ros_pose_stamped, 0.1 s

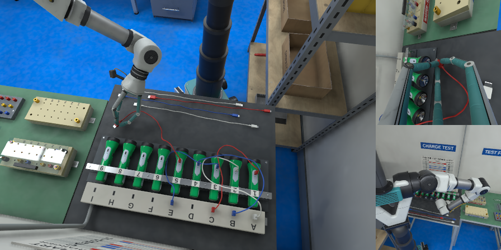R 232 -536 845, 32 -65 -69, -30 62 -72, 7, tips 0 -4 198, 13 4 199, -11 4 199. Base. Camera 668 -429 1594, -39 17 -91, 40 92 0
pose: {position: {x: 0.2316, y: -0.5360, z: 0.8453}, orientation: {x: -0.207, y: 0.896, z: -0.382, w: 0.089}}
gripper: {position: 0.0067}
thumb: {thumb_x: 0.0000, thumb_y: -0.0036, thumb_z: 0.1981}
index: {index_x: 0.0129, index_y: 0.0045, index_z: 0.1991}
middle: {middle_x: -0.0114, middle_y: 0.0037, middle_z: 0.1994}
base: {forward: 0.0000, left: 0.0000, turn_left: 0.000}

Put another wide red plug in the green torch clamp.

pose: {position: {x: 0.2516, y: -0.5338, z: 0.8411}, orientation: {x: -0.311, y: 0.866, z: -0.369, w: 0.133}}
gripper: {position: 0.0000}
thumb: {thumb_x: 0.0000, thumb_y: -0.0019, thumb_z: 0.1975}
index: {index_x: 0.0019, index_y: 0.0023, index_z: 0.1963}
middle: {middle_x: -0.0005, middle_y: 0.0016, middle_z: 0.1956}
base: {forward: 0.0000, left: -0.0001, turn_left: 0.000}
